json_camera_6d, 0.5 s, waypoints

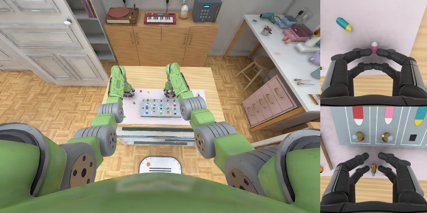R 86 -96 914, 3 50 87, -100 4 1, 20, tips 18 -18 147, 18 18 147, -18 18 147, -18 -18 147. L -258 -94 933, 1 46 89, -100 -8 5, 8, tips 18 13 131, 18 -11 131, -18 -6 130, -18 6 130. Base. Camera 790, 0 -48 -88
{"right": {"position": [0.086, -0.096, 0.914], "rotation": [0.030, 0.865, -0.502, -0.999, 0.040, 0.009], "gripper": 0.020, "thumb": [0.018, -0.018, 0.147], "index": [0.018, 0.018, 0.147], "middle": [-0.018, 0.018, 0.147], "ring": [-0.018, -0.018, 0.147]}, "left": {"position": [-0.258, -0.094, 0.933], "rotation": [-0.089, 0.885, -0.458, -0.996, -0.077, 0.046], "gripper": 0.008, "thumb": [0.018, 0.013, 0.131], "index": [0.018, -0.011, 0.131], "middle": [-0.018, -0.006, 0.130], "ring": [-0.018, 0.006, 0.130]}, "base": [0.000, 0.000, 0.000]}

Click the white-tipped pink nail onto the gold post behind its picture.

{"right": {"position": [0.085, -0.098, 0.912], "rotation": [0.030, 0.864, -0.502, -0.999, 0.040, 0.009], "gripper": 0.020, "thumb": [0.018, -0.018, 0.147], "index": [0.018, 0.018, 0.147], "middle": [-0.018, 0.018, 0.147], "ring": [-0.018, -0.018, 0.147]}, "left": {"position": [-0.258, -0.094, 0.933], "rotation": [-0.081, 0.887, -0.455, -0.997, -0.071, 0.041], "gripper": 0.000, "thumb": [0.018, 0.006, 0.128], "index": [0.018, -0.003, 0.126], "middle": [-0.018, 0.001, 0.126], "ring": [-0.018, -0.001, 0.126]}, "base": [0.000, -0.001, 0.000]}
